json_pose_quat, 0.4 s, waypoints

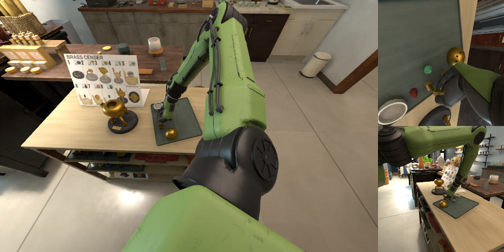R 482 -373 62, 79 20 -58, -59 51 -63, 12, tips 15 33 124, 24 60 126, 6 60 125, -10 40 66. Base. Head -58 54. Camera 89 -62 604, 31 -50 -81, -85 -53 0
{"arm": {"position": [0.482, -0.373, 0.062], "rotation": [0.438, -0.474, 0.750, -0.142], "gripper": 0.012, "thumb": [0.015, 0.033, 0.124], "index": [0.024, 0.060, 0.126], "middle": [0.006, 0.060, 0.125], "ring": [-0.010, 0.040, 0.066]}, "base": [0.000, 0.000, 0.000], "head": [-1.012, 0.942]}

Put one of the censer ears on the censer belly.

{"arm": {"position": [0.482, -0.374, 0.062], "rotation": [0.438, -0.471, 0.752, -0.144], "gripper": 0.000, "thumb": [0.015, 0.036, 0.124], "index": [0.024, 0.052, 0.126], "middle": [0.006, 0.052, 0.125], "ring": [-0.010, 0.040, 0.065]}, "base": [0.000, 0.000, -0.001], "head": [-1.009, 0.942]}
